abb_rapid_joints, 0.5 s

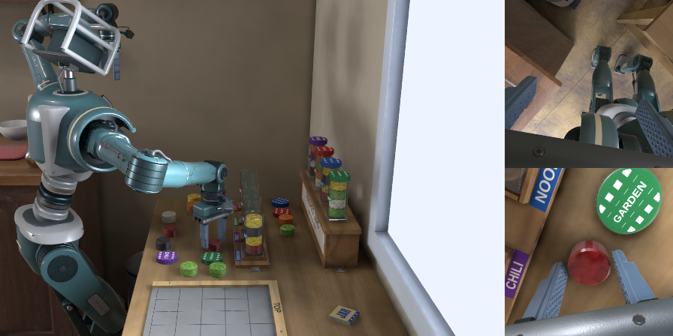R joints 72 94 -90 127 -99 75 -68, 299 -392 28, 1 1 -100, -98 -20 -1, 52. L joints 13 135 32 115 -28 102 -139, 240 258 414, 0 0 -100, 0 -100 0, 110. Torso joints 400. Base. Camera -446 -1796 761, 50 81 -31, 85 -52 2
T_ROB_R: MoveAbsJ [72.2,94.3,-89.8,127.0,-99.5,74.5,-67.8], vmax, fine, tool0;
T_ROB_R: g_MoveTo 51.6;
T_ROB_L: MoveAbsJ [13.1,135.3,32.1,114.8,-28.1,102.3,-139.3], vmax, fine, tool0;
T_ROB_L: g_MoveTo 110.0;
Set_torso [399.8];
Set_base [0.0,0.0,0.0];

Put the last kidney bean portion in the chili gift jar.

T_ROB_R: MoveAbsJ [74.9,95.4,-88.0,128.1,-96.8,78.2,-69.4], vmax, fine, tool0;
T_ROB_R: g_MoveTo 40.6;
T_ROB_L: MoveAbsJ [13.0,135.6,32.3,114.1,-27.9,102.8,-139.5], vmax, fine, tool0;
Set_torso [396.2];
